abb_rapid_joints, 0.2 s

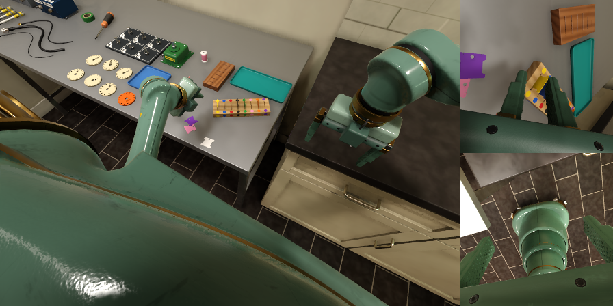R joints 101 19 -107 104 -112 88 -123, 405 -47 219, 0 0 -100, 0 -100 0, 110. L joints -2 5 22 117 39 -84 80, 440 389 97, 68 9 -72, 71 -32 63, 24. Torso joints 438. Camera 91 35 606, 40 25 -88, 53 -85 0
T_ROB_R: MoveAbsJ [101.3,19.5,-107.0,104.0,-111.7,88.5,-123.2], vmax, fine, tool0;
T_ROB_R: g_MoveTo 110.0;
T_ROB_L: MoveAbsJ [-2.2,5.0,21.8,117.4,39.4,-84.4,79.5], vmax, fine, tool0;
T_ROB_L: g_MoveTo 24.1;
Set_torso [437.7];

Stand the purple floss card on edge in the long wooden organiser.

T_ROB_L: MoveAbsJ [-7.5,1.7,26.9,113.1,42.4,-67.8,77.2], vmax, fine, tool0;
